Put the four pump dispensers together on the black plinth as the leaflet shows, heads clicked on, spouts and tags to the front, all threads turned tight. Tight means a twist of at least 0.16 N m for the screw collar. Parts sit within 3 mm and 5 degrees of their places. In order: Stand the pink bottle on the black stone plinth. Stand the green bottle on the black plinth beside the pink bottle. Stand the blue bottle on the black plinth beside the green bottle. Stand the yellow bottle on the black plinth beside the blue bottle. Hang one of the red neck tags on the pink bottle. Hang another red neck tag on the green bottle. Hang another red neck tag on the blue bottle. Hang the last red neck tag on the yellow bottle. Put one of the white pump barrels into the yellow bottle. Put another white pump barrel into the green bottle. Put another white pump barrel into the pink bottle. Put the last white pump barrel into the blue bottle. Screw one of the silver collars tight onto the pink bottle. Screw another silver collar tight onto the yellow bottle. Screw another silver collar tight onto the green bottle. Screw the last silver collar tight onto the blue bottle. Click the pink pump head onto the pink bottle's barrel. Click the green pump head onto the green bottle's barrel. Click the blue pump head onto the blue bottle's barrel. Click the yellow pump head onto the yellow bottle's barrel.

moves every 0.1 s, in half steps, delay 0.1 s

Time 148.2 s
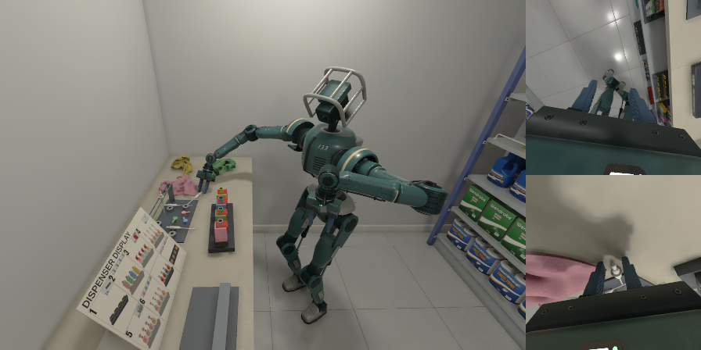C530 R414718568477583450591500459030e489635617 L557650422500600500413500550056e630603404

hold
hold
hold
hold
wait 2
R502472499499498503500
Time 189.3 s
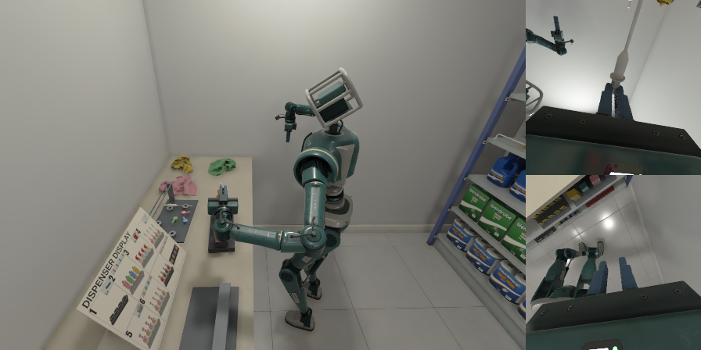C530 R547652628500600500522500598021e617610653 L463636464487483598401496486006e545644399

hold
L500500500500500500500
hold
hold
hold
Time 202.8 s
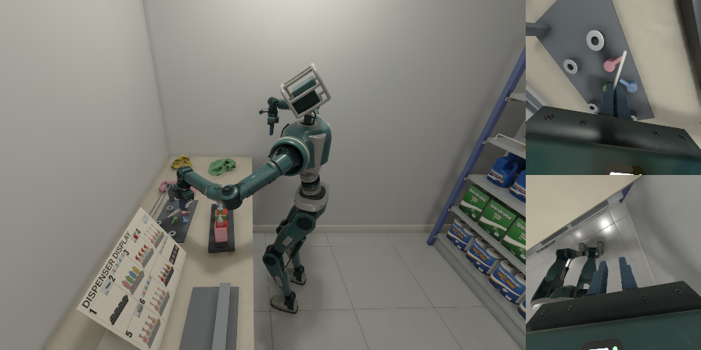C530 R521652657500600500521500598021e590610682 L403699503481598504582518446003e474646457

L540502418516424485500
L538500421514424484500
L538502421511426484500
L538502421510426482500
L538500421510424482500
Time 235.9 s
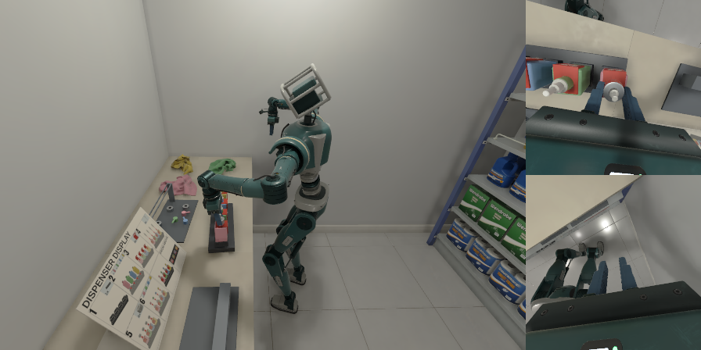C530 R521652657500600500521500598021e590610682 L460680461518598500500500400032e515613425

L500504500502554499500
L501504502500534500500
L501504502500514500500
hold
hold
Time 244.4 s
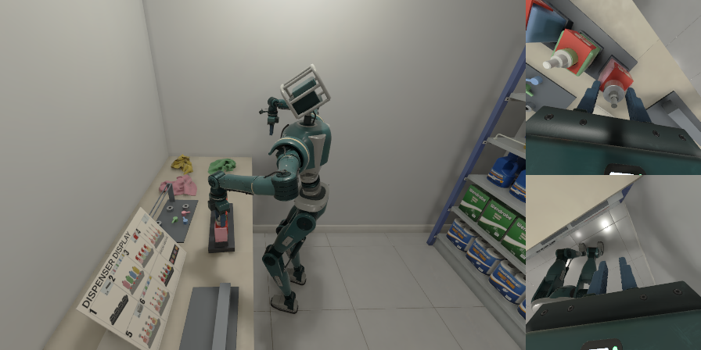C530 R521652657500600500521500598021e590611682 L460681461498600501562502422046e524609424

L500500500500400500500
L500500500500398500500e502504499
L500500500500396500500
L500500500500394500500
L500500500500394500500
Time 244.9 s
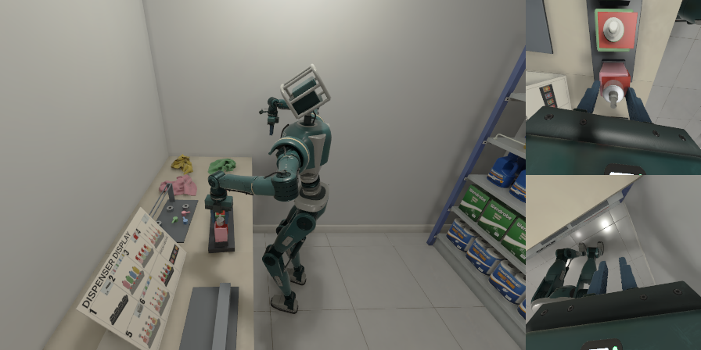C530 R521652657500600500521500598021e590611682 L460681461498600501600502503046e523609424

L500500500500394500500
L500500500500394500500e502502499
L500500500500394500500
L500500500500394500500
L500500500500396500500
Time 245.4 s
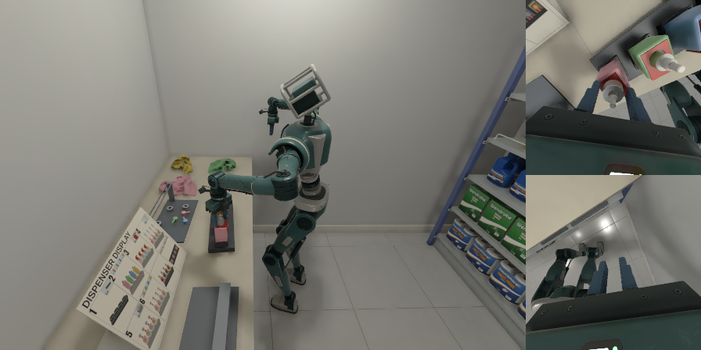C530 R521652657500600500521500598021e590611682 L460681461499600501554500584046e523608424

L500500500500398500500e500504500
L500500500500400500500
L500500500500404500500
L500500500500408500500
L500500500500412500500
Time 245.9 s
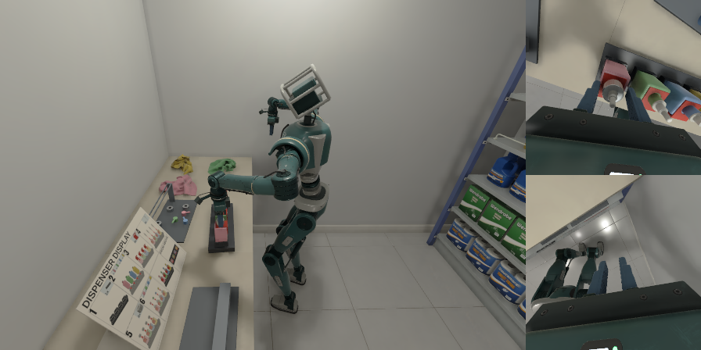C530 R521652657500600500521500598021e590611682 L460681461499600501467498594046e523608424

L500500500500416500500e502504499
L500500500500420500500
L500500500500430500483
L501500502500456500500
hold
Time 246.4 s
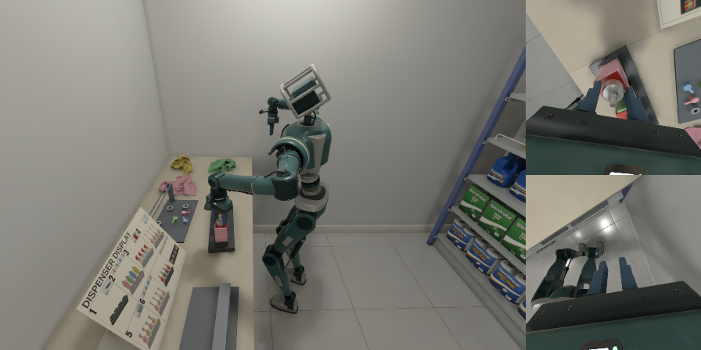C530 R521652657500600500521500598021e590611682 L460681461498600501414498550037e524608424

L500500500
L499500498500506500500
L500500500500530500495
L500500500500558500500
L500500500500574500500
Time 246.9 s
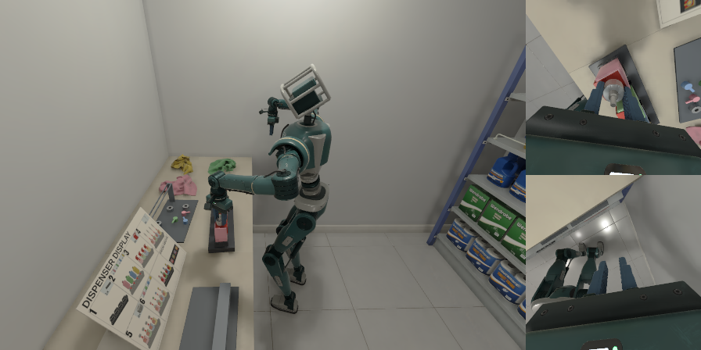C530 R521652657500600500521500598021e590611682 L460681461498600501420498560033e524608424

L500502500500580500500
L500502500500586500500e502506499
L498502501500592500500
L498502501500596500500
L498502501500598500500
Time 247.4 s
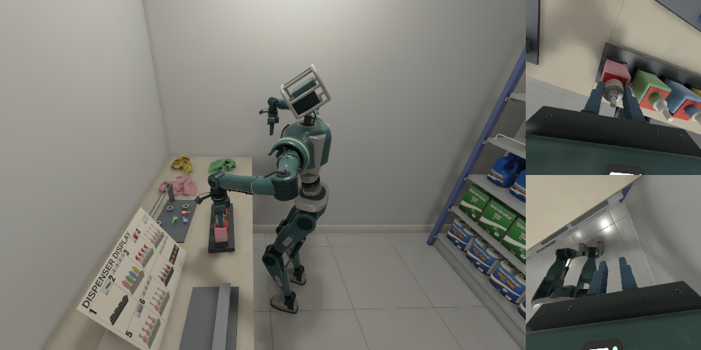C530 R521652657500600500521500598021e590611682 L460681461499600501485499599033e523608424

L500502500500600500500
L500502500501602502500e500506500
L498502501501604502500
L498502501500606500500
L498502501500606500500
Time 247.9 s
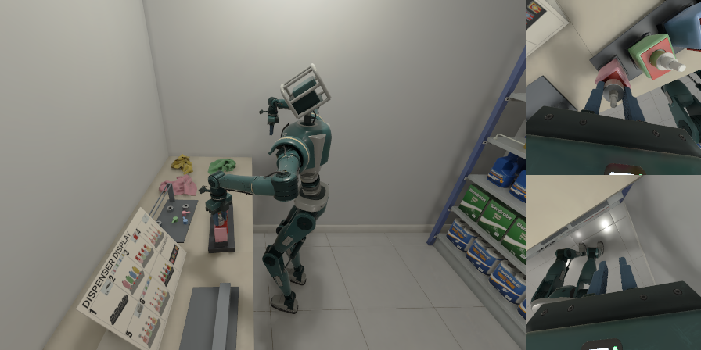C530 R521652657500600500521500598021e590610682 L460681461499600500570501571033e523609424

L500502500500606500500
L500502500500606500500e502504499
L500502500500606500500
L498502501500606500500
L498502501500604500500
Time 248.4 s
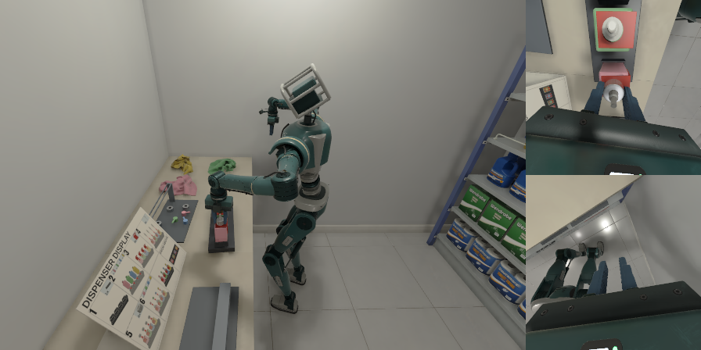C530 R521652657500600500521500598021e590610682 L460681461498600500598502482033e523609424

L498502501501602502500e504502500
L500502500503600501500
L500502500501596502500
L498502501500592500500
L498502501500590500500
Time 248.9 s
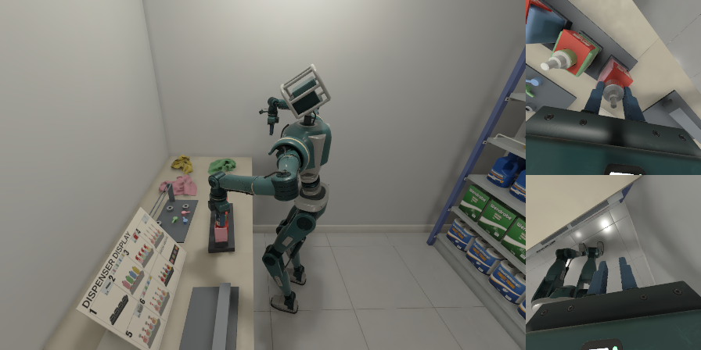C530 R521652657500600500521500598021e590611682 L460681461498600500547501412032e524608424

L501502502500588500500e502506499
L501500502500584500500
L498500501500572500500
L498500501500546500500
hold
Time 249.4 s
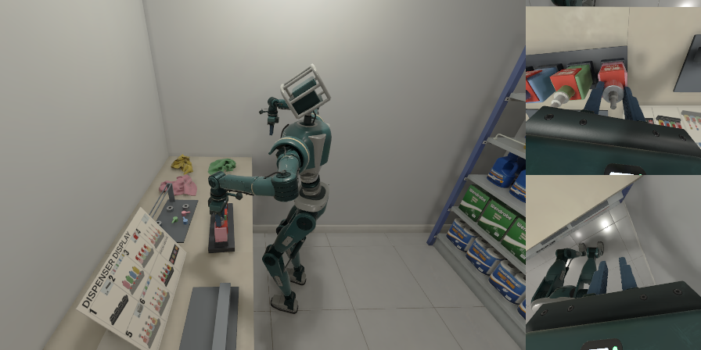C530 R521652657500600500521500598021e590611682 L460681461498600501479500402033e524609424

hold
hold
L500500500502502499515
hold
hold
hold
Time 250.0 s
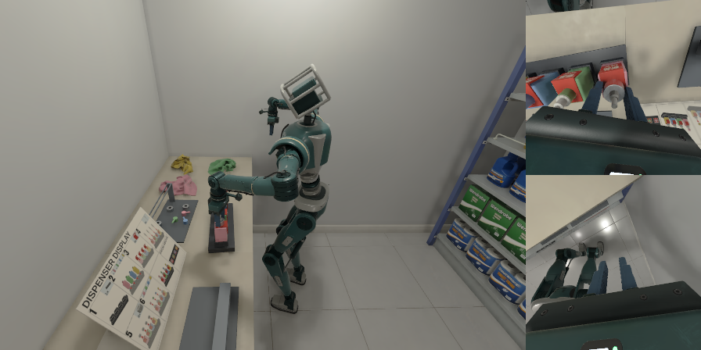C530 R521652657500600500521500598021e590611682 L460681461498600501475501403042e523609424

hold
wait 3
L500472500500498500500
L498444501500492500500
L494422506500466500500
L489420512500440500504
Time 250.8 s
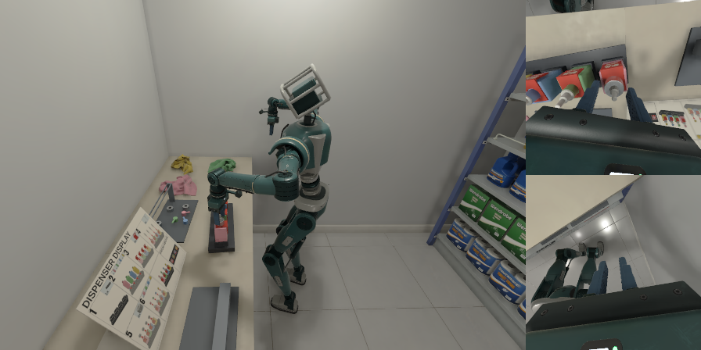C530 R521652657500600500521500598021e590611682 L460676461498600501477501403048e525608424

L472442530500424500500
L456470547500420500500
L449490554499420498500
L451496553500422500500
L453498549500422500500
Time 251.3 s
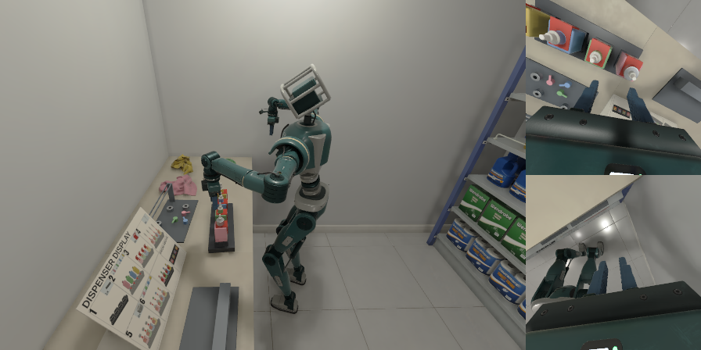C530 R521652657500600500521500598021e590611682 L452663470498600501540501409052e513613426

L455500548500420500500
L455502548498420501500
L458502546498420501500
L460500545499420503500
L460500545501422502500e448516533
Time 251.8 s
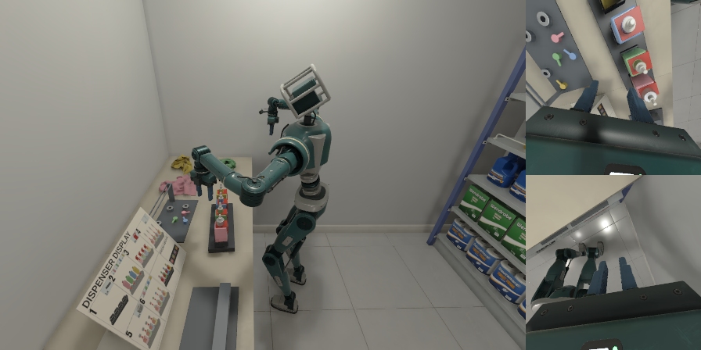C530 R521652657500600500521500598021e590611682 L440663482499600500591501458052e495622433

L460500545501422502500
L460498542499422503500
L462500541498420501500
L462500541500420500500
L462500541501420502500
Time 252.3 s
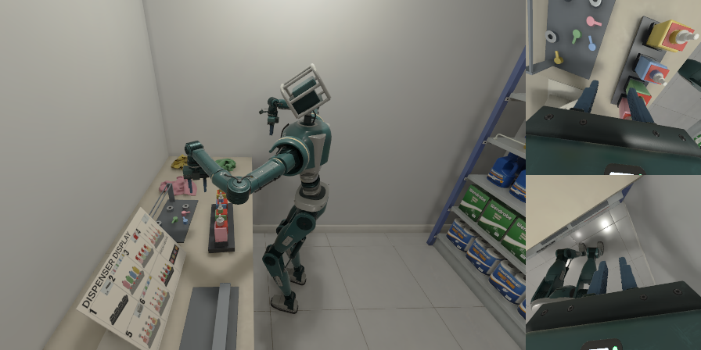C530 R521652657500600500521500598021e590610682 L429663494499600500596501529052e481626443

L462500541499422503500
L462500541498422501500
L462500541498422501500
L462500541499420503500
L463500543499420503500e470490543
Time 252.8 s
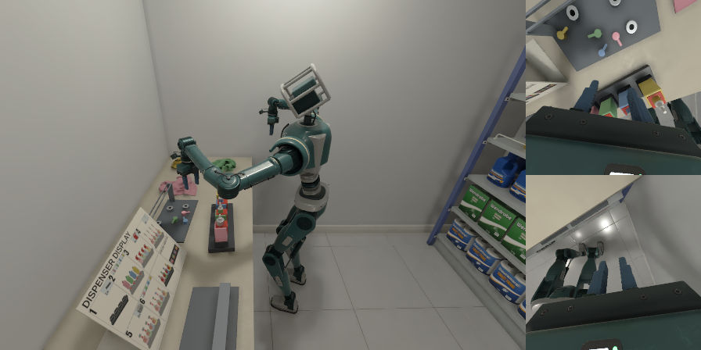C530 R521652657500600500521500598021e590610682 L419663505500600500552500585052e471629455

L462500541499422503500e472480542
L460500542501422502500e474488545
L460502542501420502500e474500552
L462506541499420503500
L462514541499422503500
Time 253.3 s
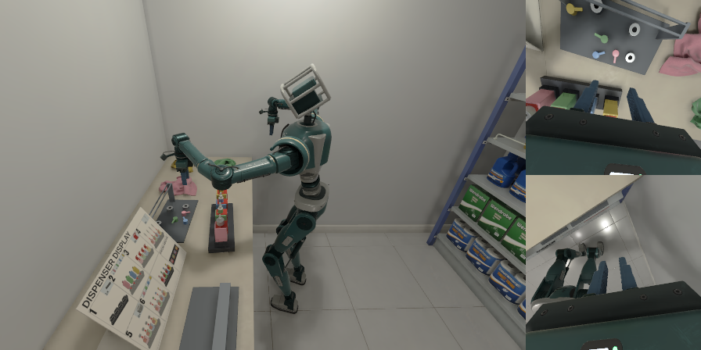C530 R521652657500600500521500598021e590610682 L409663516500600501482499598052e463627468

L464524540499422503500
L471538533498422501500
L478552526498422501500
L486562516499422503500
L493566507499422503500
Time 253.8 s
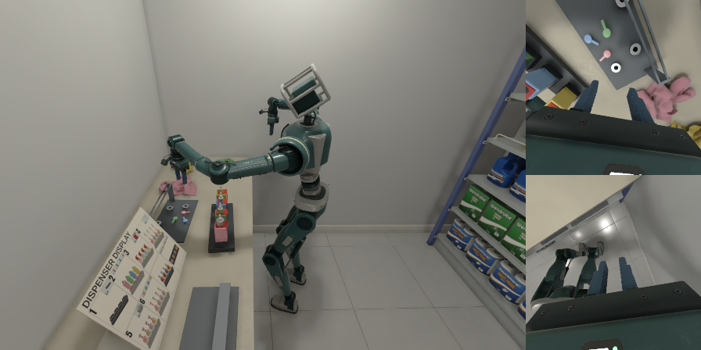C530 R521652657500600500521500598021e590610682 L401669524500600500426500568052e459630481

L498572501501420502500
L500578500501420502500
L500584500499422503500
L501586502499428503500
L501574502500450500500
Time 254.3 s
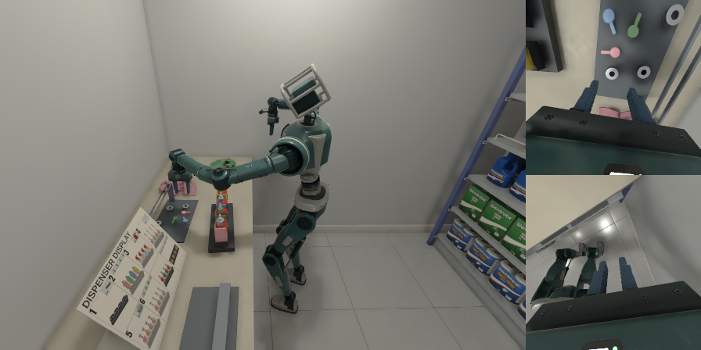C530 R521652657500600500521500598021e590610682 L399691526500600500400500494052e460640483

L502554499500476500500
L500528500500492500500
L500510500
hold
hold
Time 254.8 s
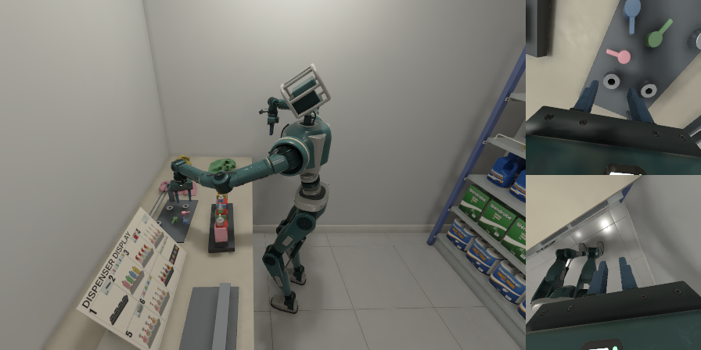C530 R521652657500600500521500598021e590610682 L400703526500600500405500470052e462645485

hold
L504516502504500502500
L505534504505502504500
L505548504
L502546503
L501538502
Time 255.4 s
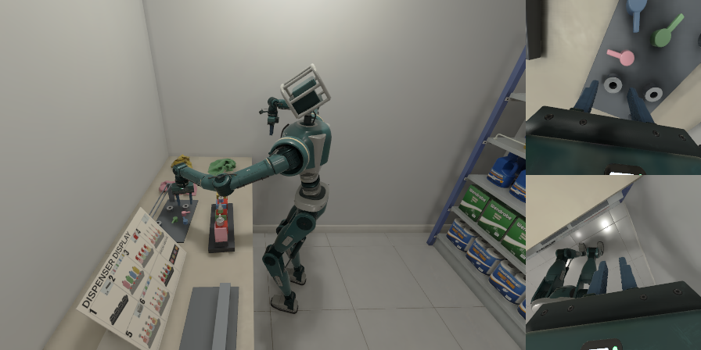C530 R521652657500600500521500598021e590610682 L400709527499600502404499471052e463648484

L499526498
hold
L500504500
hold
L500500500500500500474
hold
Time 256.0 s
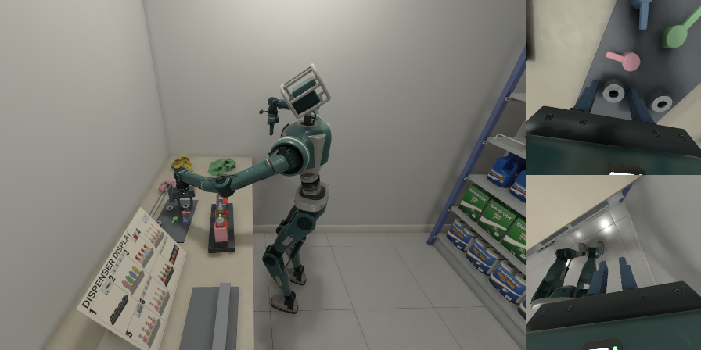C530 R521652657500600500521500598021e590610682 L400715527499600502404499471052e463650485

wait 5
L500500500500500500492
hold
hold
hold
hold
L503474501
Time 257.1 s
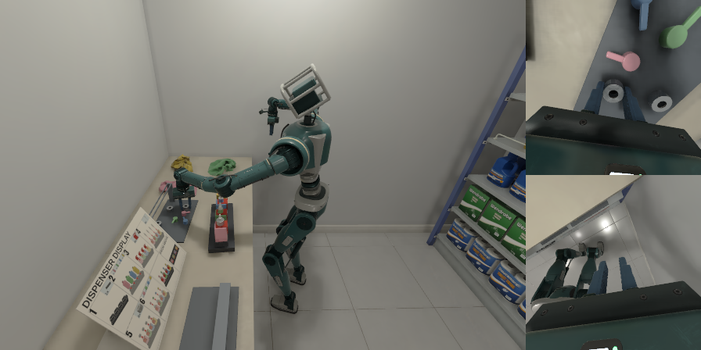C530 R521652657500600500521500598021e590610682 L400715527499600502404499471033e463650485

L504448500500502500500
L512420500500510500500e499480472
L521408499500520500500
L526400500500526500500
L531400500499530498500
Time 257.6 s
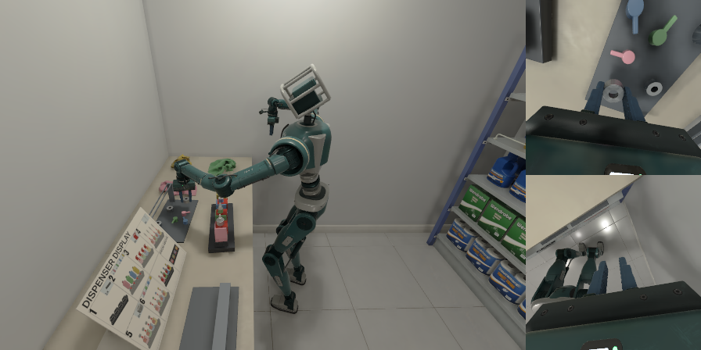C530 R521652657500600500521500598021e590611682 L403700527498600502402498478033e463646480

L532400501498532497500
L533402500498534497500
L542408499499536498500
L556418498499536498500e503456467
L573436499499536498500e510448453
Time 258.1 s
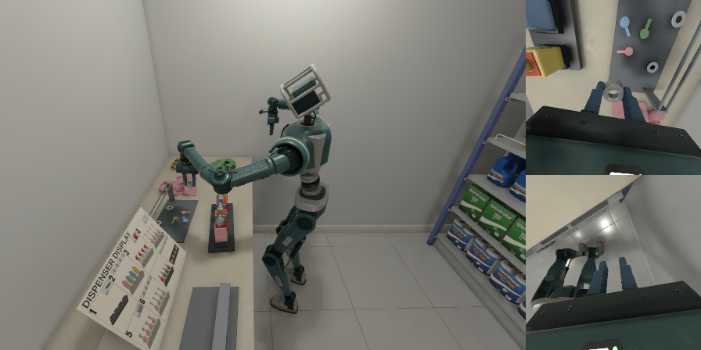C530 R521652657500600500521500598021e590611682 L412674527499600501400499508033e463637473

L587458499499536498500e515452450
L599480499501536497500e521470451
L604494500500534496500e523488454
L606500499500532496500
L606502499499530498500
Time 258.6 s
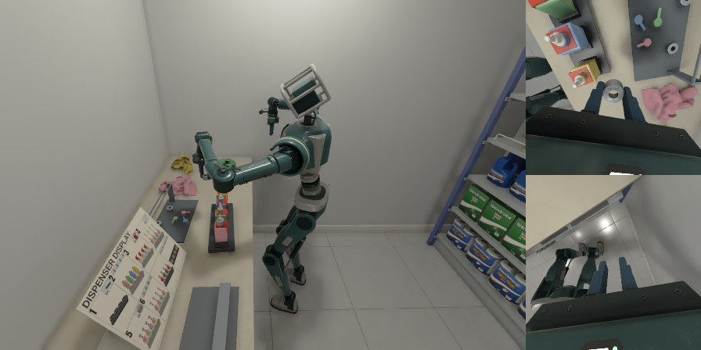C530 R521652657500600500521500598021e590611682 L432664526499600501407498537033e467627461

L604502500499528498500
L594504499501524497500
L550510497501514497500
L504514495
L486512497
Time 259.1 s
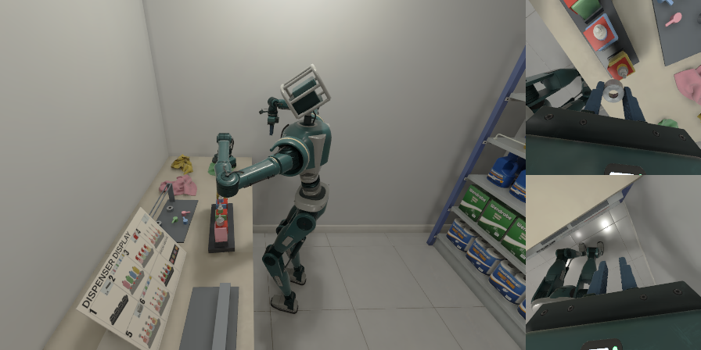C530 R521652657500600500521500598021e590611682 L458665526499600500419499559033e471628454

hold
hold
hold
hold
L487502499502500499500
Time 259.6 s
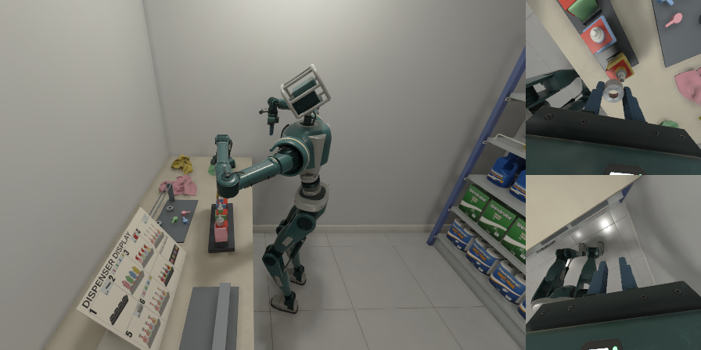C530 R521652657500600500521500598021e590611682 L457666525500600500419500559033e471628454

L477504498503500501500
L475506497503500501500
L482506497
L490512499
L497520499501500502500
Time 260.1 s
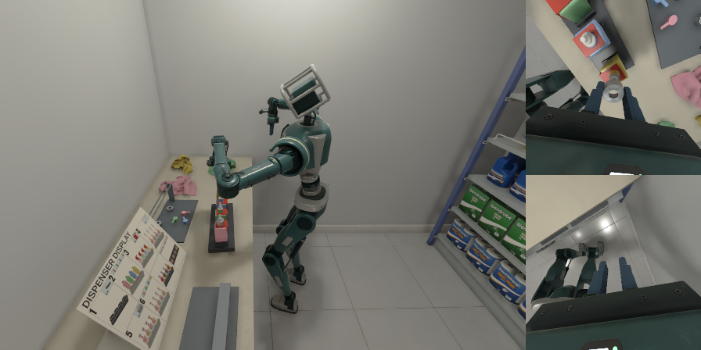C530 R521652657500600500521500598021e590611682 L452667525500600502420499559033e472628454

L500530500
L500536500
L500532500
L502524499
L500512500
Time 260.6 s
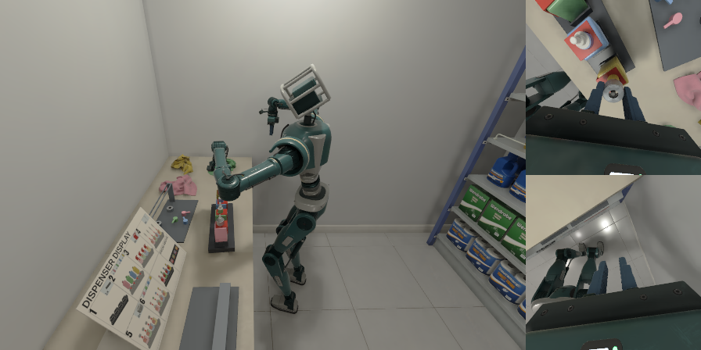C530 R521652657500600500521500598021e590611682 L452675525499600502420498559033e473631453

L500504500
hold
hold
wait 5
L498504501
L500508500
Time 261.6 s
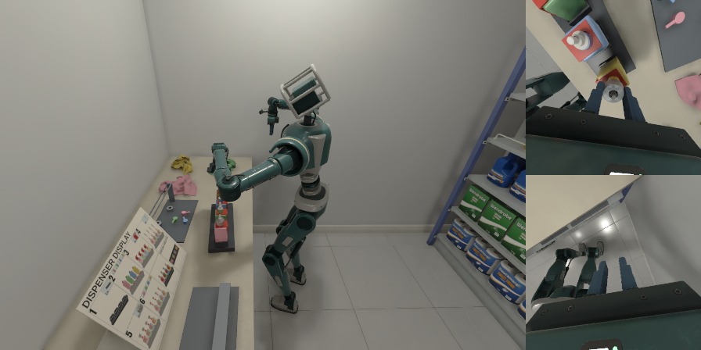C530 R521652657500600500521500598021e590611682 L452676525499600502420498559033e473631453

L500512500
L500510500
L500506500502500499500
hold
hold
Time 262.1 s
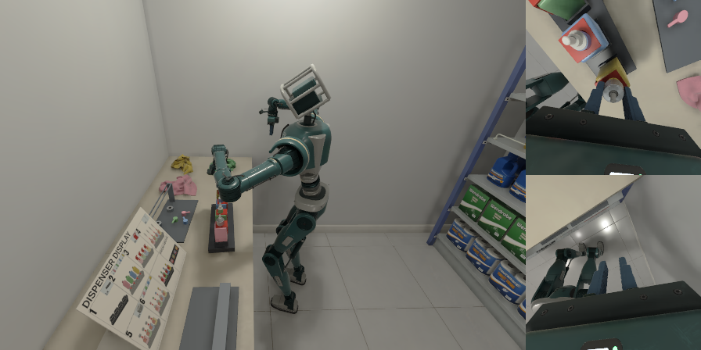C530 R521652657500600500521500598021e590611682 L452679525500600503420498559033e473632453

hold
L500504500500500500505
L500508500
L500512500
L500512500500506500500
L500508500500530500500
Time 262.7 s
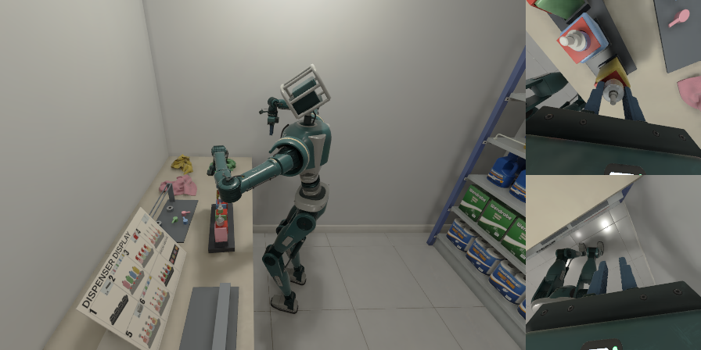C530 R521652657500600500521500598021e590611682 L452680525500600503419498559033e474633452

L500508500500556500500
L500508500500572500500
L500508500500580500500
L499508498500584500500e501492497
L499508498500588500500
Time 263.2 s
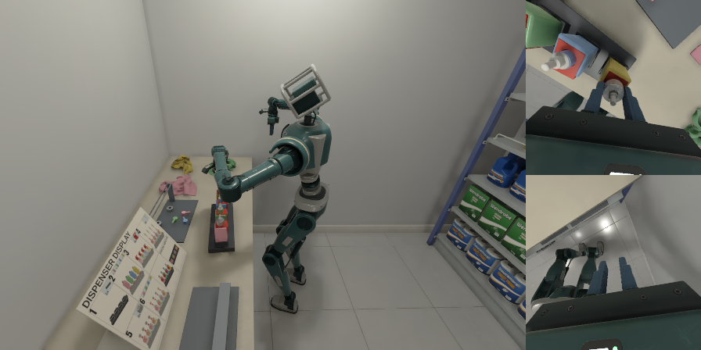C530 R521652657500600500521500598021e590611682 L452680525500600502457498590033e473633453

L498506501500592500500
L498506501500594500500
L498506501500596500500
L498506501500600500500
L498506501500602500500
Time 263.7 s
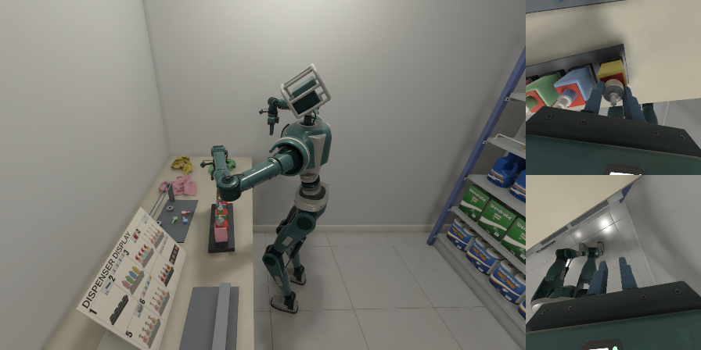C530 R521652657500600500521500598021e590610682 L452680525501600502537498593033e473631453

L498506501501602502500
L498506501501604502500
L499506503500606500500
L499506503500606500500e499494498
L501506502500606500500
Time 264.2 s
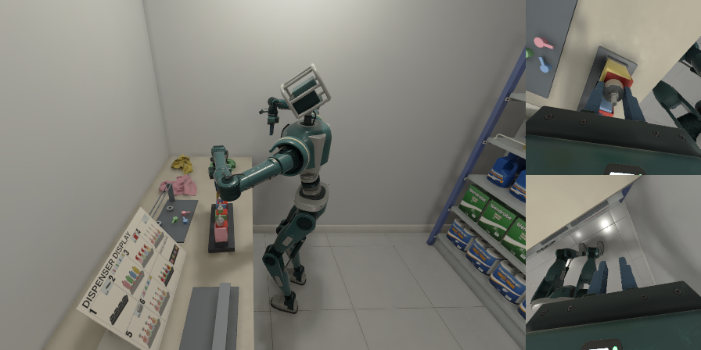C530 R521652657500600500521500598021e590610682 L451680525500600501597500526033e473631453

L501506502500606500500
L501506502500606500500
L501506502502606499500
L501506502502606499500
L501506502500604500500
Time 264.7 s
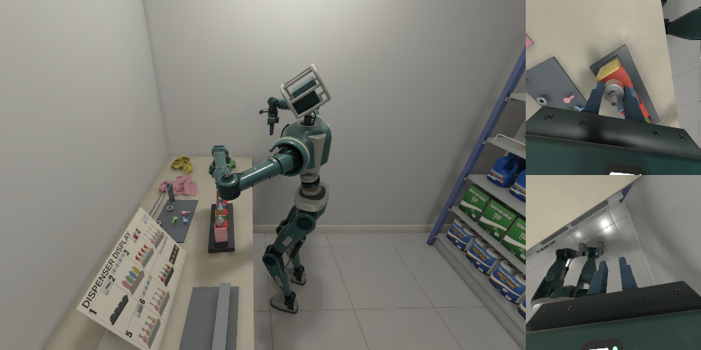C530 R521652657500600500521500598021e590610682 L452680525499600501577501436033e472630453

L501506502501600502500
L501506502502598499500
L501506502502596499500e500492500
L501506502500594500500
L503506501500590500500
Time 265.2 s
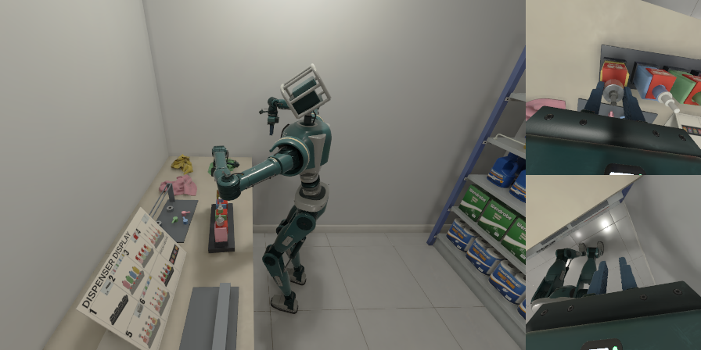C530 R521652657500600500521500598021e590610682 L451680525499600501498501400033e473629453

L503506501502586499500
L503506501502584499500
L503506501500580500500
L503506501500570500500
L500506500502544499500
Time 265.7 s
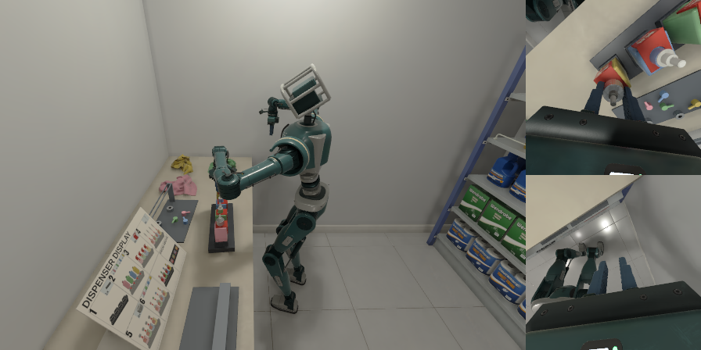C530 R521652657500600500521500598021e590610682 L452680525498600502429500430033e473629452

hold
hold
hold
L503506501500500500513
hold
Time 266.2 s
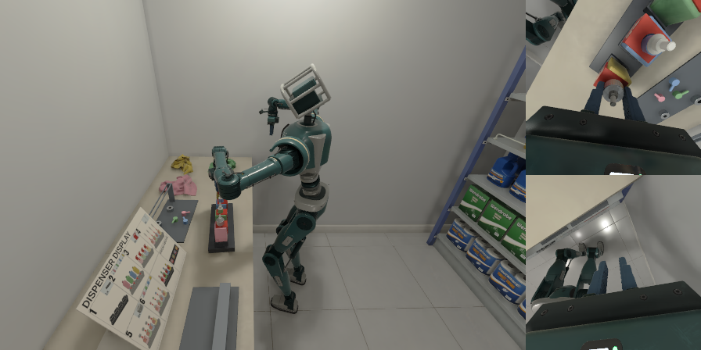C530 R521652657500600500521500598021e590610682 L452681525499600503417500445033e473629452

hold
hold
L500498500500484500500
L497494499500454500500
L497494499500430500500
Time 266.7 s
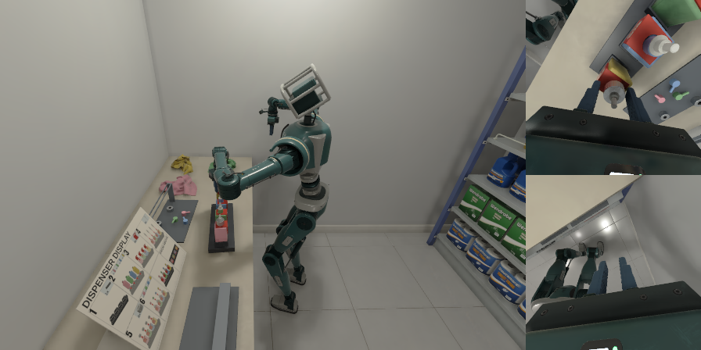C530 R521652657500600500521500598021e590611682 L452681525499600502419500441046e473629452

L500498500500418500500
L500500500500412500500e498496501
L500500500502408499500
L498498501502402499500
L500500500500400500500
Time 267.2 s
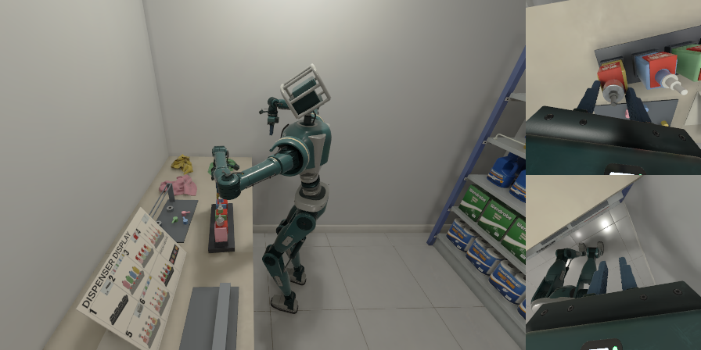C530 R521652657500600500521500598021e590611682 L452680525499600502480502402046e473629452

L500500500500398500500
L500500500500394500500
L500500500500392500500
L500502500500390500500e498496501
L500500500502390499500
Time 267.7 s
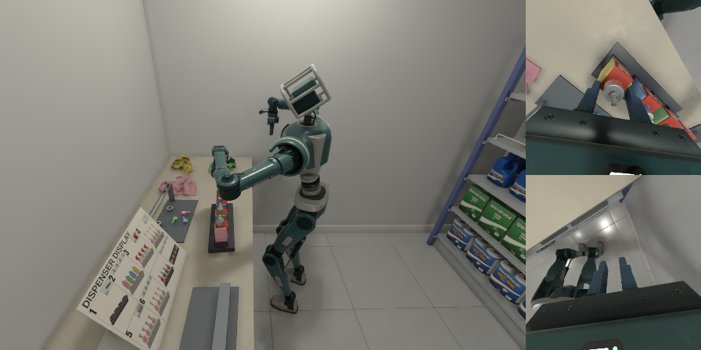C530 R521652657500600500521500598021e590611682 L452680525499600501568502427046e473630453

L500500500502390499500
L500500500500390500500
L500500500500390500500
L500500500500392500500
L502500499500394500500
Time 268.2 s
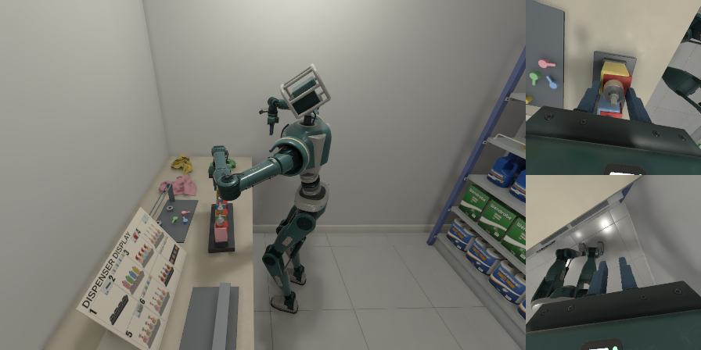C530 R521652657500600500521500598021e590611682 L451680525500600501598500518046e473630453

L500500500500398500500
L500500500500402500500
L501500502500406500500e501498497
L501500502500408500500
L500500500500414500500
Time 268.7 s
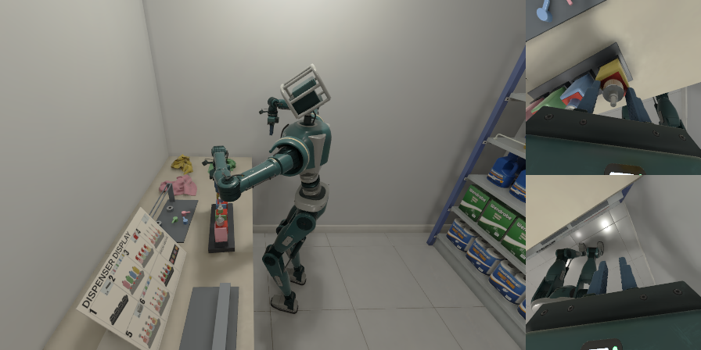C530 R521652657500600500521500598021e590610682 L452680525500600502545499589046e473631453

L500500500500420500500
L500500500500440500483
L500500500500470500500
hold
hold
